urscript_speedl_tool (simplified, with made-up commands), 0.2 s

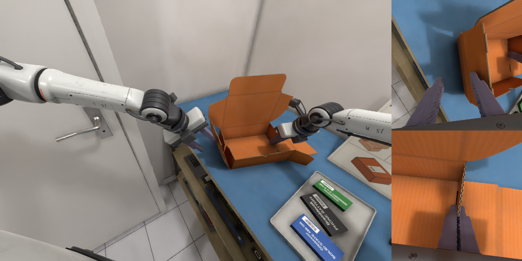R 353 465 448, -6 89 45, 99 0 15, 2. L 42 386 359, 52 81 29, 80 -57 16, 50. Base. Camera 1334, 0 66 75, 100 0 0

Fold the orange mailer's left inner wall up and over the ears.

right: speedl(in_tool([0.000, 0.000, 0.000, 0.00, 0.00, 0.00]), a=5)
right: rq_move(255)
left: speedl(in_tool([-0.017, 0.144, 0.072, -0.02, 0.34, 0.00]), a=5)
left: rq_move(155)
set_base([0.000, 0.000, 0.00])
